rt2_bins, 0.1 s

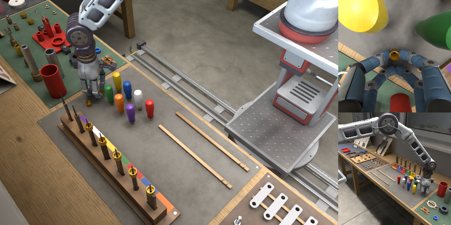R 773 -406 16, 0 0 -100, 77 64 0, 13, tips 18 -14 146, 18 15 146, -18 6 146, -18 -4 146. Camera 1086 286 786, -44 -45 -78, -72 69 0

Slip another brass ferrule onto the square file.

0 128 128 128 128 128 128 255 128 129 127 128 127 127 128 128 128 128 128 128
